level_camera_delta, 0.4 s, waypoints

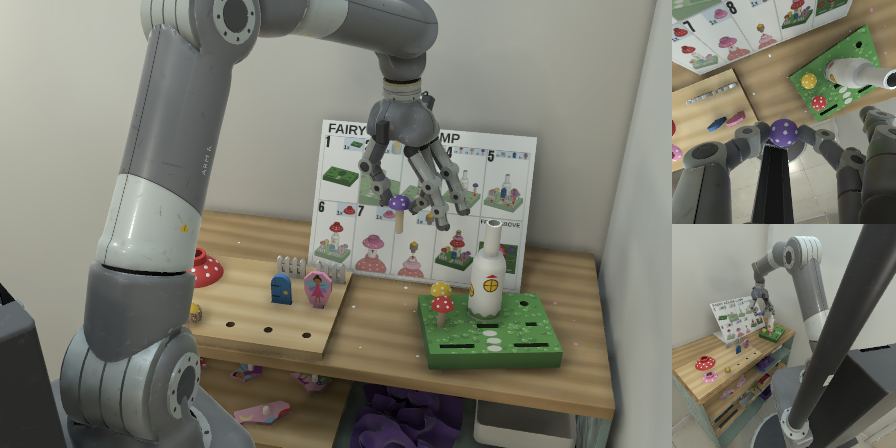R 106 577 1079, 3 100 -3, 81 -4 -58, 32, tips 0 -29 176, 30 99 175, 0 26 178, -30 95 176. Camera 828, 0 50 86, 100 0 0

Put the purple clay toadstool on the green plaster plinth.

R620500520501500499485t500512497i500498501m500483494r500500500
